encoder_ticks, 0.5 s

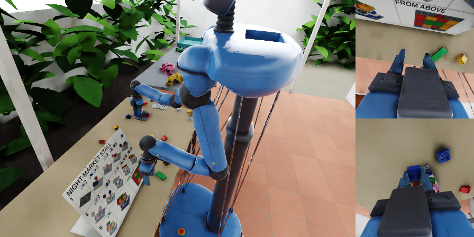R joints 12 27 74 0 -101 -81, 586 -318 74, 0 1 -100, 94 -35 0, 30. L joints 4 -27 136 0 -109 -4, 260 230 87, 0 0 -100, 0 -100 0, 50. Torso joints 656. Base. Camera -28 857 898, 21 -81 -55, -96 -28 5
2180,2353,2892,2052,900,1126,30,2098,1742,3598,2046,804,1997,50,656,0,0,2048

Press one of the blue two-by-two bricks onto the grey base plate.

2306,2399,2854,2049,893,830,0,2098,1742,3598,2046,804,1997,50,656,0,0,2048
